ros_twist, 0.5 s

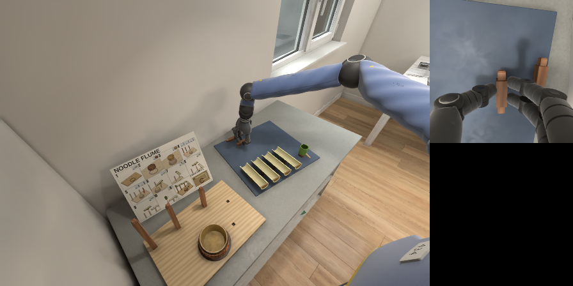R 898 -362 837, 11 -1 -99, 98 -15 11, 15, tips 0 -18 176, 15 18 178, -15 20 177. Base. Camera 279 275 1678, 59 -41 -69, -62 -78 -7

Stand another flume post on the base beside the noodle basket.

twist: {linear: {x: 0.002, y: -0.001, z: 0.005}, angular: {x: 0.00, y: 0.00, z: 0.00}}
gripper: {position: 0.000}
thumb: {thumb_x: 0.000, thumb_y: 0.000, thumb_z: 0.000}
index: {index_x: 0.000, index_y: 0.000, index_z: 0.000}
middle: {middle_x: 0.000, middle_y: 0.000, middle_z: 0.000}
cmd_vel: {linear: {x: 0.000, y: 0.000}, angular: {z: 0.000}}
